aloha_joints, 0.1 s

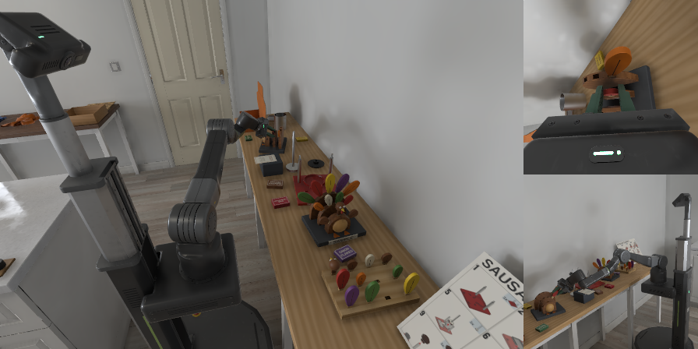R joints -73 80 24 -55 49 136, 486 795 127, 75 32 -58, -25 -67 -70, 27. Torso joints 455. Base. Camera 186 -610 744, 13 84 -53, 98 -19 -5
[-1.275, 1.391, 0.419, -0.957, 0.864, 2.377, 0.24, 0.455, 0.000, 0.000, 0.000]

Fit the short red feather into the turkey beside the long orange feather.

[-1.276, 1.412, 0.385, -0.950, 0.871, 2.365, 0.00, 0.455, 0.000, 0.000, 0.000]
